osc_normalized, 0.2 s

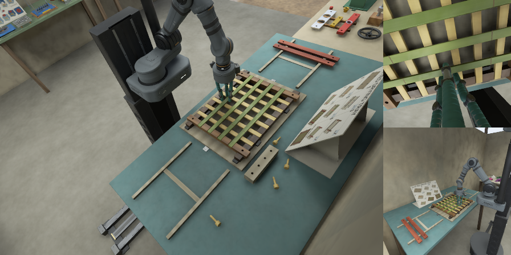R 345 202 38, 0 0 -100, 50 -86 0, 30. Base. Camera 897 -393 869, -53 33 -78, 70 69 -18

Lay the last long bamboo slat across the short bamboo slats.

[0.000, 0.000, 0.000, 0.000, 0.000, 0.000, 0.30, 0.000, 0.000, 0.000]
